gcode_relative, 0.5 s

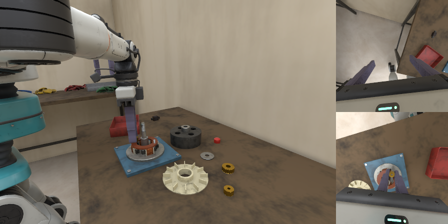R 282 -388 62, -1 -1 -100, 72 70 -1, 20. L 500 80 239, 0 0 -100, 0 -100 0, 128. Base. Camera -35 -801 292, 74 61 -29, 63 -78 -5

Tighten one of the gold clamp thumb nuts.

T1 G91 G1 X3.8 Y1.1 Z-0.1 A0.0 B0.0 C-58.8 S0.0
